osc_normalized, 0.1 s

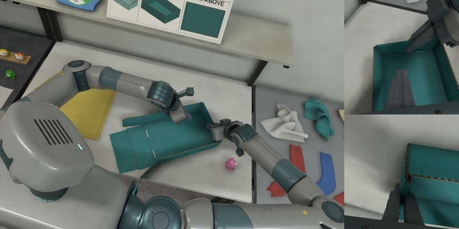R 575 -353 801, 50 37 -78, -60 80 0, 9. L 533 -244 874, 34 -46 -82, -80 -60 0, 0. Base. Camera -39 -209 1745, 54 3 -84, 28 -95 14

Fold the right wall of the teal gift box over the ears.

[0.000, 0.000, 0.000, 0.000, 0.000, 0.000, 0.88, 0.069, -0.058, 0.003, 0.000, 0.000, 0.000, 1.00, 0.000, 0.000, 0.000]
